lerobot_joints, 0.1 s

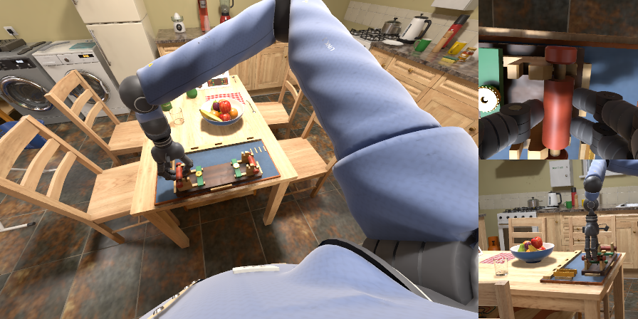R joints 107 8 -108 113 -69 9 105, 588 131 113, 0 1 -100, 0 100 1, 23, tips 0 -24 176, 15 21 178, -15 22 178. Torso joints 608. Base. Camera 132 -22 671, 63 -16 -76, -25 -97 0
{"j1.pos": 106.6, "j2.pos": 7.7, "j3.pos": -107.7, "j4.pos": 113.5, "j5.pos": -69.2, "j6.pos": 8.8, "j7.pos": 104.6, "grip.pos": 15, "thumb_x.pos": 0.0, "thumb_y.pos": -23.8, "thumb_z.pos": 176.3, "index_x.pos": 15.2, "index_y.pos": 21.3, "index_z.pos": 178.2, "middle_x.pos": -15.2, "middle_y.pos": 21.6, "middle_z.pos": 178.0, "t1.pos": 608.3, "forward.pos": 0.0, "left.pos": 0.0, "turn_left.pos": 0.0}

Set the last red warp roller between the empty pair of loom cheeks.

{"j1.pos": 105.7, "j2.pos": 7.6, "j3.pos": -108.2, "j4.pos": 113.3, "j5.pos": -68.9, "j6.pos": 7.7, "j7.pos": 104.4, "grip.pos": 5, "thumb_x.pos": 0.0, "thumb_y.pos": -12.5, "thumb_z.pos": 172.6, "index_x.pos": 15.2, "index_y.pos": 11.7, "index_z.pos": 175.3, "middle_x.pos": -15.2, "middle_y.pos": 13.4, "middle_z.pos": 175.2, "t1.pos": 608.4, "forward.pos": 0.0, "left.pos": 0.0, "turn_left.pos": 0.0}
